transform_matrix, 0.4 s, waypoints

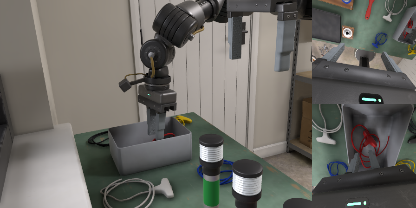R 702 -112 82, 10 1 -99, 23 -97 1, 28. L 611 168 312, 0 0 -100, 0 -100 0, 110. Camera 932 582 409, -30 -90 -32, -94 34 -6
right matrix: 0.967 0.234 0.101 0.702 0.234 -0.972 0.015 -0.112 0.101 0.009 -0.995 0.082; gripper: 0.028
left matrix: 1.000 0.000 -0.001 0.611 0.000 -1.000 0.000 0.168 -0.001 0.000 -1.000 0.312; gripper: 0.110

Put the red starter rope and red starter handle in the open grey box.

right matrix: 0.968 0.233 0.099 0.677 0.233 -0.972 0.013 -0.117 0.099 0.010 -0.995 0.166
left matrix: 1.000 0.000 0.000 0.610 0.000 -1.000 0.000 0.168 0.000 0.000 -1.000 0.312
